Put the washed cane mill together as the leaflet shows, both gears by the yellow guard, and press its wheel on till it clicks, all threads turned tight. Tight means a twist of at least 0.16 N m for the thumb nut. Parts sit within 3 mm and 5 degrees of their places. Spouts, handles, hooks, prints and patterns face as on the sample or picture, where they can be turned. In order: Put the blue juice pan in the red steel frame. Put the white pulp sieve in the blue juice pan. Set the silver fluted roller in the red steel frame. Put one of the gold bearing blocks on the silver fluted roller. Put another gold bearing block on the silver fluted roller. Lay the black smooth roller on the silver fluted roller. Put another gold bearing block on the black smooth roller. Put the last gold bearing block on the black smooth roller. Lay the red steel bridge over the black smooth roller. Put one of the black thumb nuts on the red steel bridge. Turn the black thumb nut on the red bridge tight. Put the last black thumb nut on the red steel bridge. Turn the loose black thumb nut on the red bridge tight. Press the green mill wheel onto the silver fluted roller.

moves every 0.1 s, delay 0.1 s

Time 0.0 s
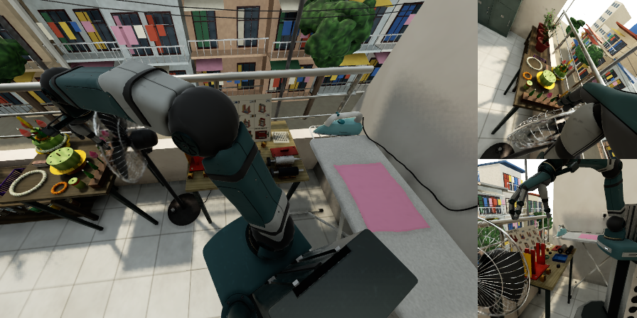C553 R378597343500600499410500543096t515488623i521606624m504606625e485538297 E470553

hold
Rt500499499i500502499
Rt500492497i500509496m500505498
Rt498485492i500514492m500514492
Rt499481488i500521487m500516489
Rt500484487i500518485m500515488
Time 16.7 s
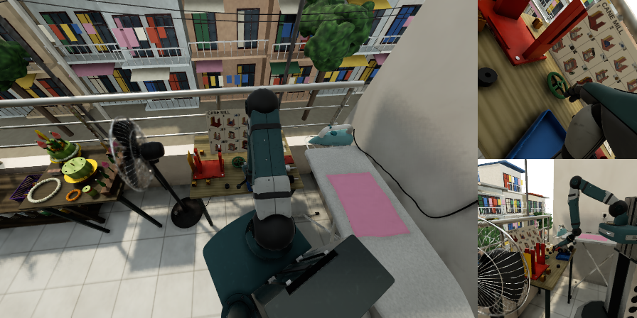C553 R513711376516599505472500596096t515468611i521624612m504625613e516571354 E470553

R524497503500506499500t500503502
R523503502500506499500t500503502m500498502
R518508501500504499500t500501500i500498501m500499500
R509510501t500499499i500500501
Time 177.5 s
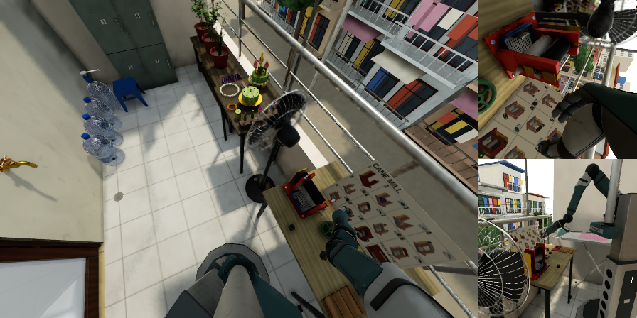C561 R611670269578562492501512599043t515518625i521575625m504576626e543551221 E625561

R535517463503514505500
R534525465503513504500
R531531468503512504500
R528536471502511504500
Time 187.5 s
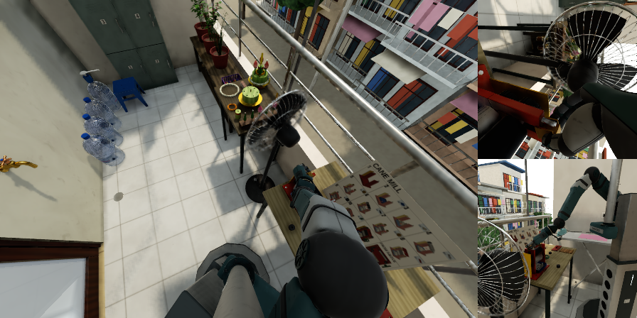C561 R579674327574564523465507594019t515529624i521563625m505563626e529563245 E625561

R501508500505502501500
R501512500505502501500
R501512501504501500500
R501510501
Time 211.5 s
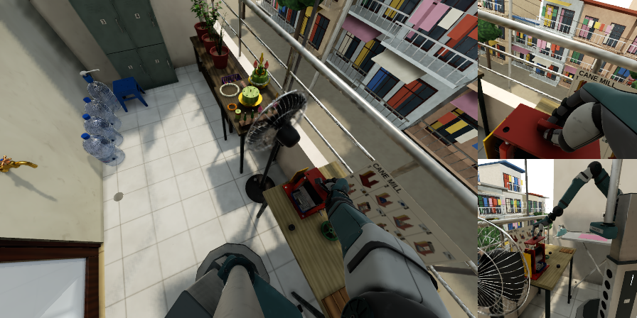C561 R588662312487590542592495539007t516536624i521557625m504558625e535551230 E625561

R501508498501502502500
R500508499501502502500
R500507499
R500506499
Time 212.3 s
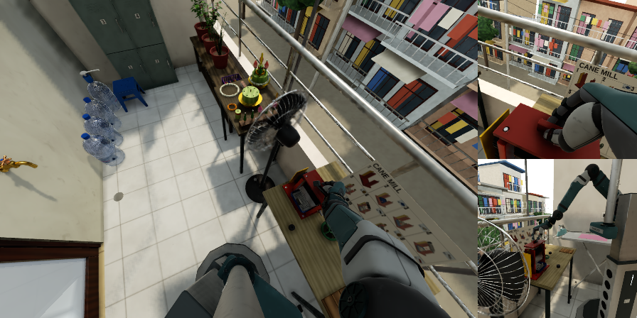C561 R589669311486589544593497536007t516536624i521557625m504558625e537555232 E625561

hold
R499500499
R499502499
R499504499
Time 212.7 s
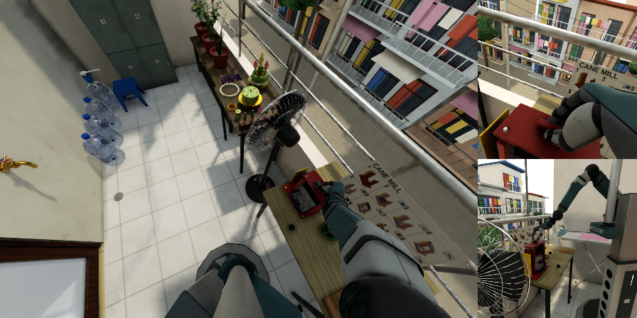C561 R588669311486589544593497536007t516536624i521557625m504558625e537555232 E625561

R500505499500499499500
R500504499t505523490
R500502500
hold
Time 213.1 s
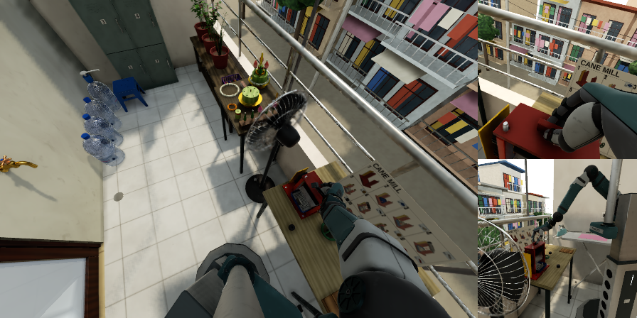C561 R589672311486589543593496537007t516536624i521557625m504558625e538557233 E625561

hold
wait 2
R500500499t502512496i499492497m500496498
Rt499500500i500499500m500499500
Rt500498500i500502500m500502500
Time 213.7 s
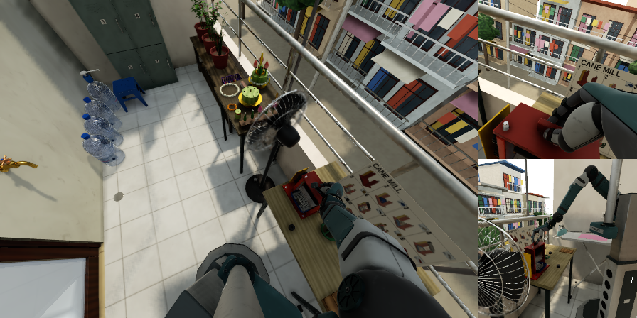C561 R589672312486589544593496537007t516535624i521557625m504558625e538557234 E625561

Rt500496500i500504500m500504500
Rt500491500i500511500m500511500
Rt500490500
Rt499494500
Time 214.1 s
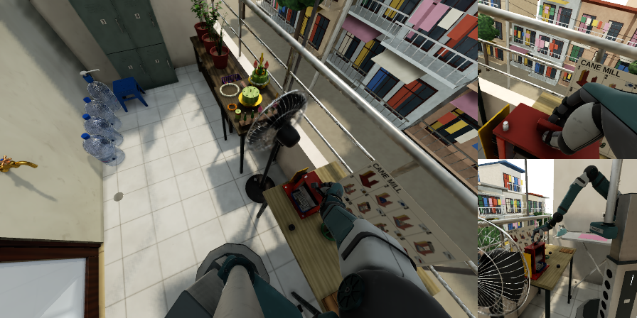C561 R589672311486589544593496537022t516528624i521565625m504565625e538557234 E625561

hold
hold
hold
R500498500
R500494500
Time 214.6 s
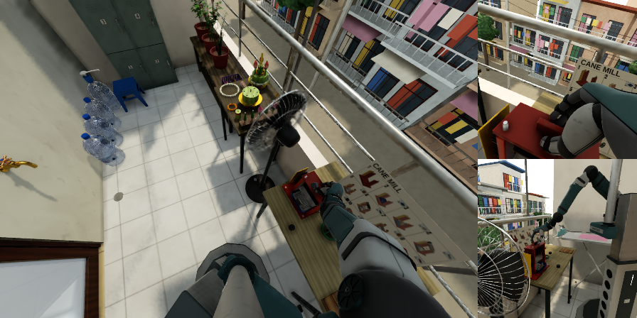C561 R589672311486589543593496537030t515524624i522569625m504569625e538557234 E625561

R499488500
R499482500
R500482499
R500486499
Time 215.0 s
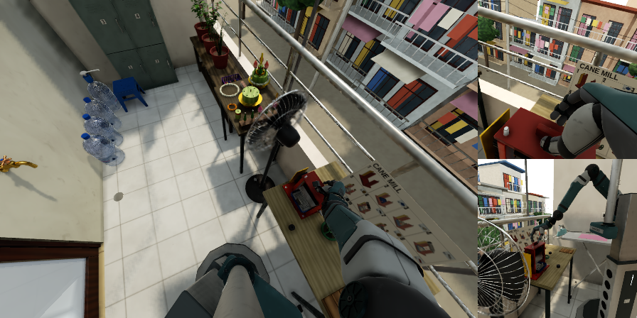C561 R589666311486589544593496537030t515524624i522569625m504569625e536553231 E625561

R500492500
hold
hold
hold
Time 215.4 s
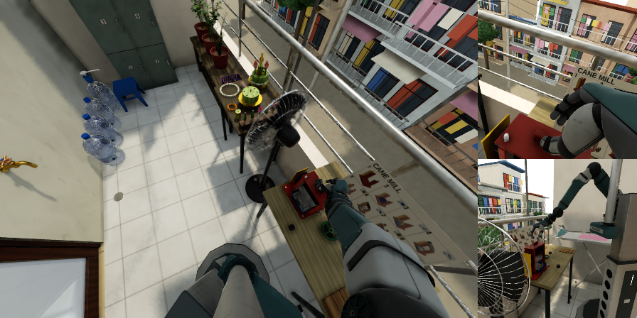C561 R589663311486589543593496537030t515524624i522569625m504569625e535552230 E625561

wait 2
Rt500496501i499506501m500496498
Rt500485502i498517502m500483487
Rt500473501i496526501m501477470
Rt500470498i495528497m502481460
Rt500478497i496519496m502492466
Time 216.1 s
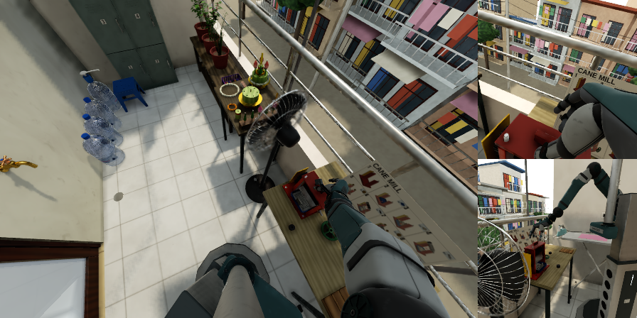C561 R589663311486589543593496537057t515499626i518596627m505545594e535552230 E625561

Rm501497484
Rm500499494
Rm500500496
R499499499t500505501i500494501m500501497
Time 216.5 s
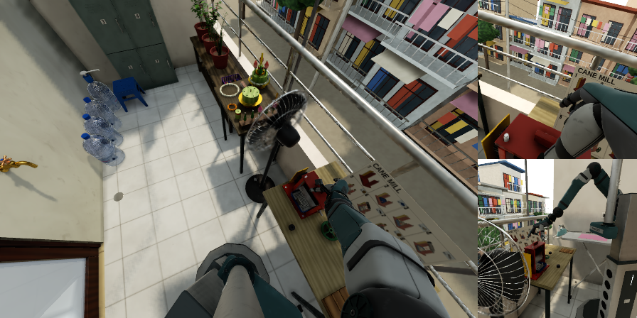C561 R589663311486589543593496537072t515488623i515606624m506543576e535552230 E625561

R497499495499499499500t500516502i500488502
R493499490496496498500t500516501i500487501
R487499481493492496500t500512500i500487500
R481499472490489494500t500509500i500488500
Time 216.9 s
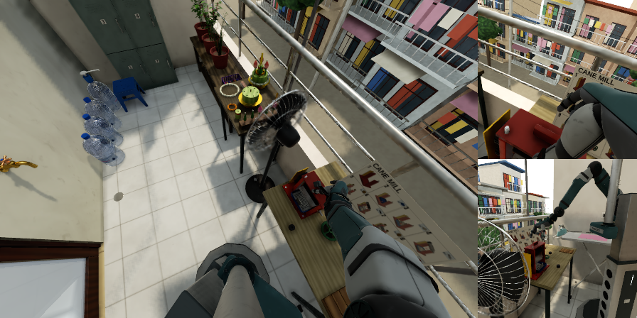C561 R585663306487592537590495543048t515505625i516590625m506544574e533549228 E625561

R476499465488486492500t500511500i500488500
R472502461486483491500t500508500i500495500m500500499
R473513463486484492500t500502500i500496500m500499500
R476526468488486494500t500502500m500499500
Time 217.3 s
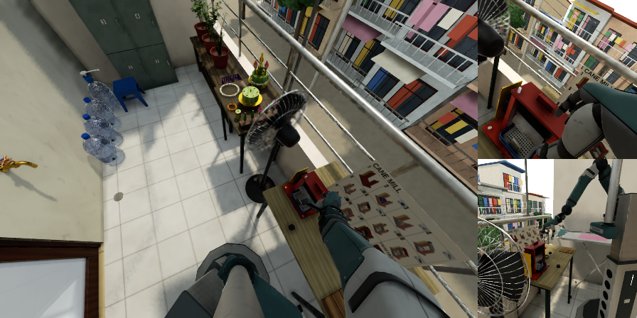C561 R575666290493598517577495563033t515514625i516580625m506543574e529543222 E625561

R483539477491489496500t500503500i500494500m500500499
R489548485494492497500t501515498i501484498m500500497
R491551488496494498500t500504499i500495499m500501500
R491551489496495498500t500497500i499505500
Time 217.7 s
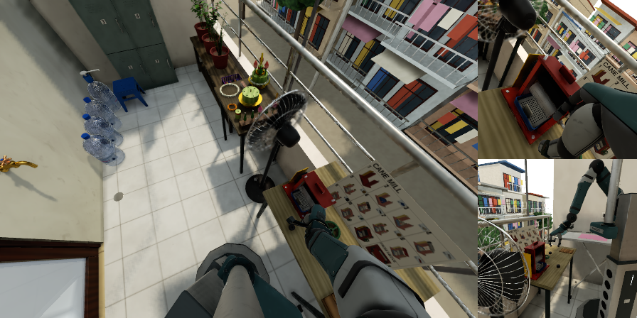C561 R569685281497600506568498573018t516523624i516568624m506543572e534551229 E625561

R492551488497495498500m500500502
R492550489497495498500
R494545491497496498500
R495538493498497499500
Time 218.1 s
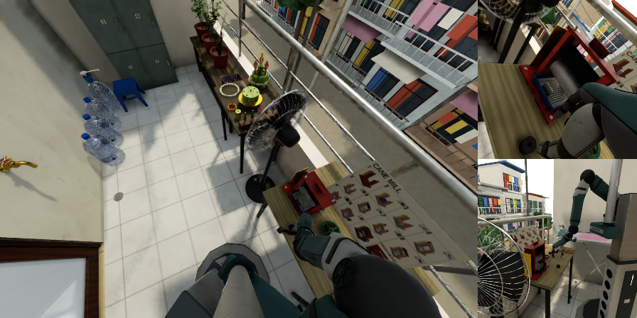C561 R566706277500600501562500578029t515516624i515577625m506543574e542567240 E625561

R497527496
R499516499
R500507499
hold
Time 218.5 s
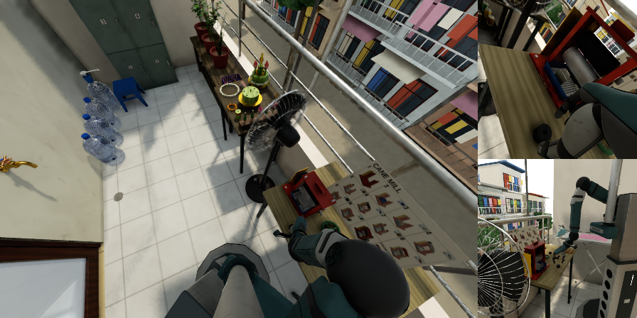C561 R565715275500600500562500579030t515516624i515577625m506543574e545575243 E625561

hold
hold
R500500500
hold
R500500501
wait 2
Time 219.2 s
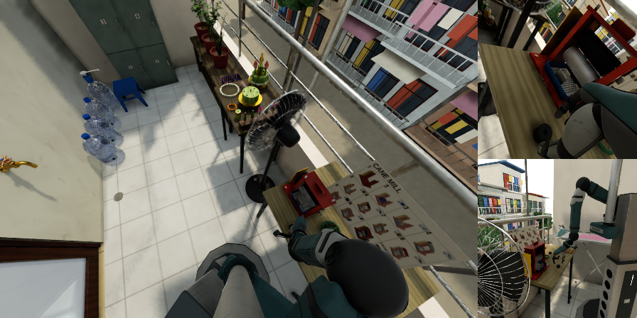C561 R565715276500600500562500579030t515516624i515577625m506543574e545575243 E625561

hold
R500503500t500504500i500498500
R500507499t500513498i501490499m500500498
R500511499t500505500i500497500m500500499
R500512499t501513498i501488498m500500498
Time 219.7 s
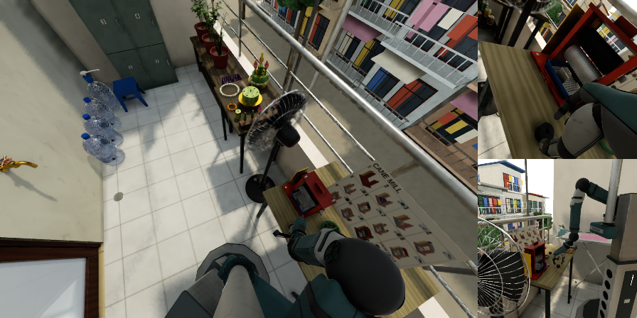C561 R565718276500600500562500579018t515524624i515571625m506543573e546577244 E625561

R500510500t500496501i500503501m500500501
R500508500
R500505500t499492501i499506501
Rt500496500
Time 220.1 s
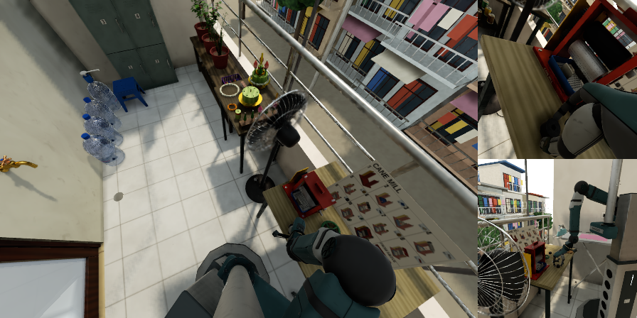C561 R565721276500600500562500579023t515521624i515574626m506543574e546581245 E625561

Rt500499500
hold
Rt500506500i500494500
hold
Rt500505500i500494500
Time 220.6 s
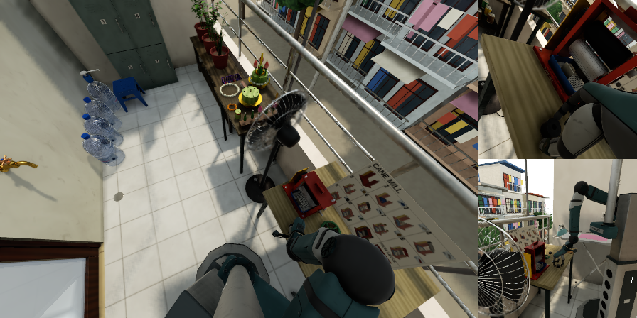C561 R565721276500600500562500579018t515524624i515570626m506543574e546581245 E625561

Rt500504500i500494500
Rt500504500i500494500
Rt500499500i500498500
Rt500504499i501495499
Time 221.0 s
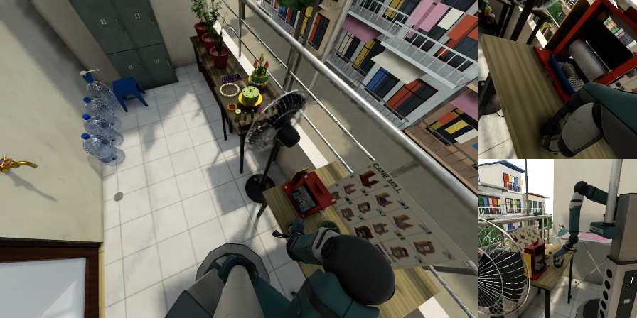C561 R566721276500600500562500579014t515526625i515566626m506543574e546581245 E625561

Rt501508498i502492498m500500497
Rt501511497i501490497
Rm500500497
Rt501511498i501489497m500500497
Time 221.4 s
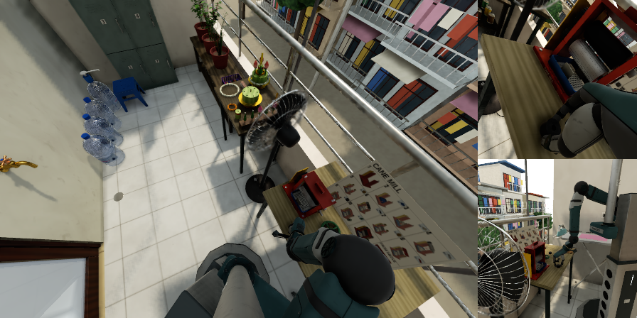C561 R565721276500600500562500579013t515527624i515565625m506543571e546581245 E625561

Rm500500497
Rm500500497
R500499500
R500494500t501511497m500500497
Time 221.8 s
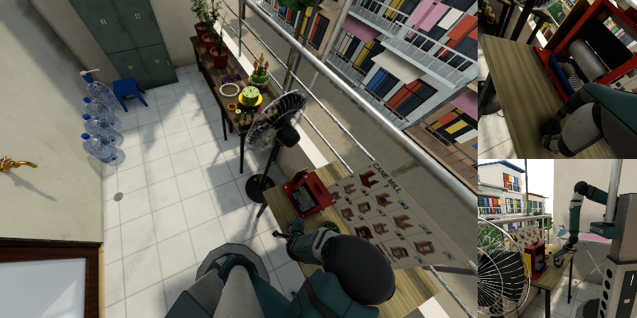C561 R566721276500600500562500579013t515527624i515565625m507544568e546581245 E625561

R499488500
R499482500500499500500m500500497
R499476502
R497470505500499500500
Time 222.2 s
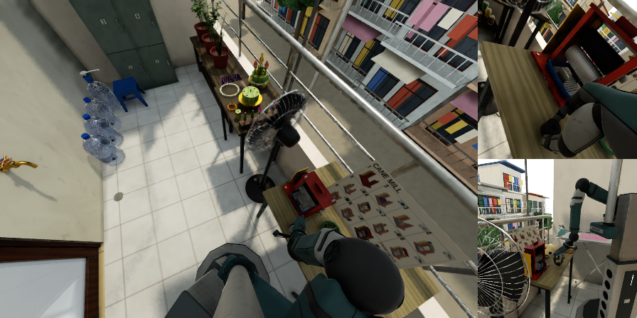C561 R565714276500600500561500579012t515527624i515565625m507544564e544574243 E625561

R496465508500498500500m500501499
R497460515500497500500
R499456522500497500500
R503457529500497500500
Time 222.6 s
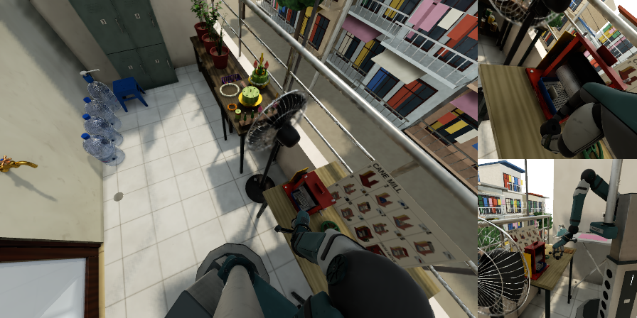C561 R564697282500600500558500581013t515527624i515565625m507545563e537559237 E625561

R506460534500497500500
R509463537500497500500
R510465539500497500500
R511467540500497500500
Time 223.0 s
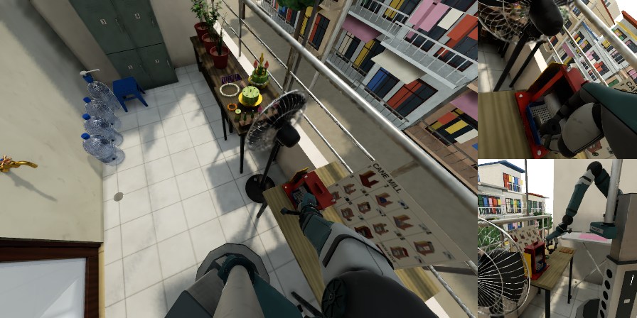C561 R568680298500600500554500584013t515527624i515565625m507545563e531552233 E625561

R512469542
R513472543500498500500
R513475543500498500500
R512480539501498500500
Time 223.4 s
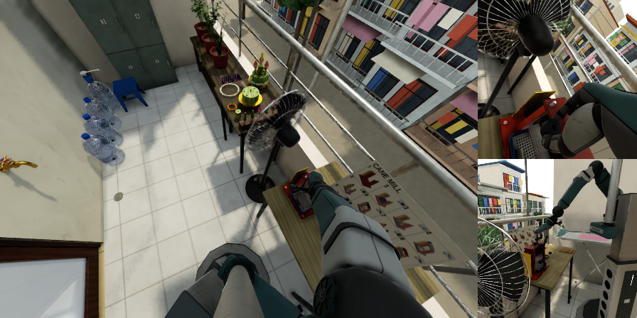C561 R574668317500600500551500586013t515527624i515565625m507545563e530554236 E625561

R510487532
R506497519
R502507507
hold
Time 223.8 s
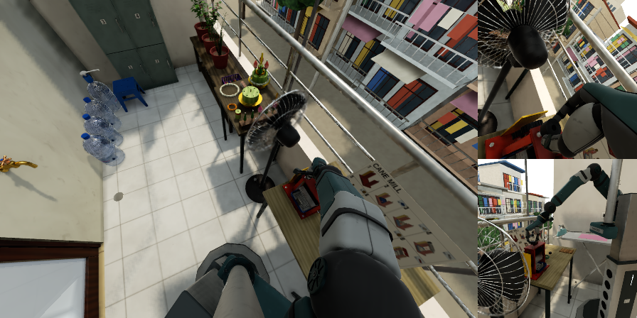C561 R576666326500600500551500586013t515527624i515565625m507545563e531558239 E625561

R500502500
hold
hold
R500503499
R500506499
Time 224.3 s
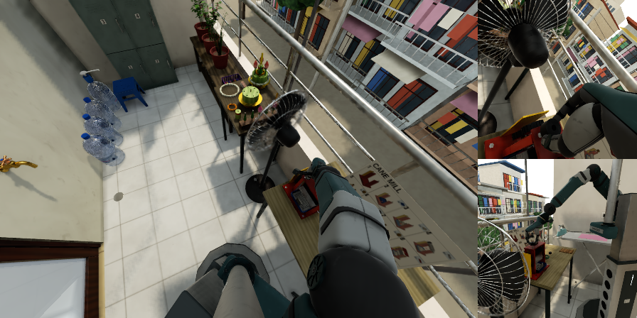C561 R577667326500600501551500586013t515527624i515565625m507545563e531558240 E625561

R500508499
R500507499500501501500
R500506499
R500506500500500500500
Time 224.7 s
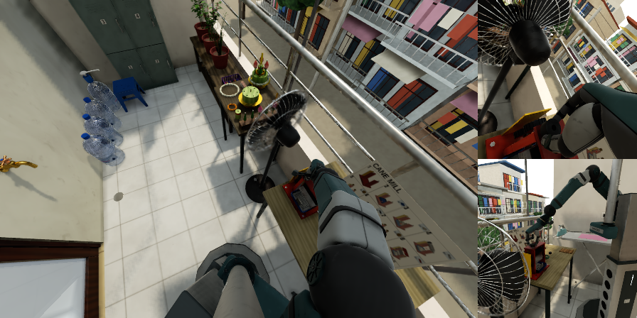C561 R576670325499600500551500586013t515527624i515565625m507545563e532560241 E625561

R500505500
R500503500
hold
hold
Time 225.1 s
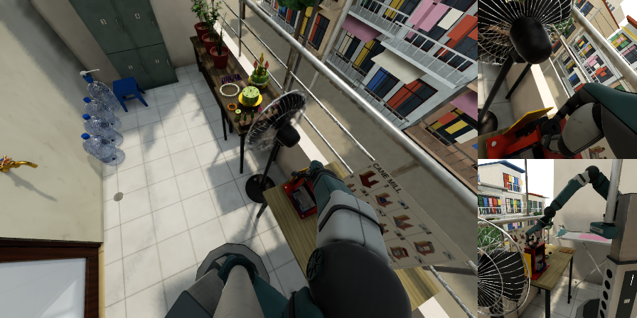C561 R577671326499600500551500586015t515526624i515566626m507545563e532561241 E625561

Rt501505499i501495499
Rt499500500i500500501
Rt500498500i500502500
Rt500496500i500504500
Ri500503499
R500501500t500498500i500503500m500500501
Rt500501500m500499505
Rt500501500i500501500m500498507
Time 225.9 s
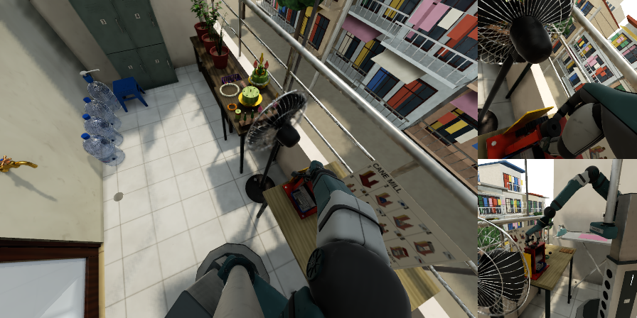C561 R577672326499600500551500586020t515523624i515570626m507544564e532561242 E625561

R498499500500499500500m500499507
R495499502500498499500m500500505
R489499501500497499500
R483499497500497500500m500500502
